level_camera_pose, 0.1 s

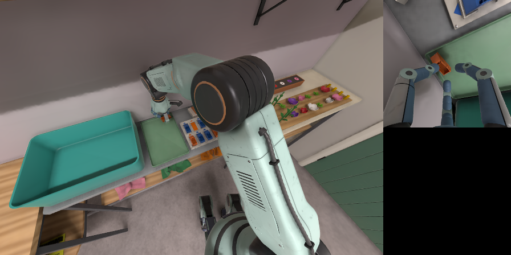R -148 537 439, -4 99 12, -53 8 -85, 37, tips 0 -27 147, 23 13 147, -23 13 147. Camera 592, 0 83 56, 100 0 0
R463634360496599512447508415037t500500500i500500500m500500500

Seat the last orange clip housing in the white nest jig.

R460636360495599513448509415038
